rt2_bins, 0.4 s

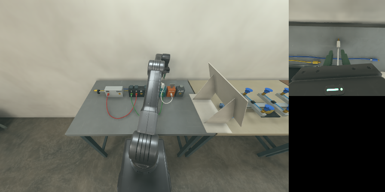R 811 -198 103, 7 1 -100, 11 -99 0, 26. Base. Head 0 45. Camera -84 -1 708, 71 0 -71, 0 -100 0

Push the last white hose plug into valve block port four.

0 133 123 118 127 131 111 196 128 128 128 128 128
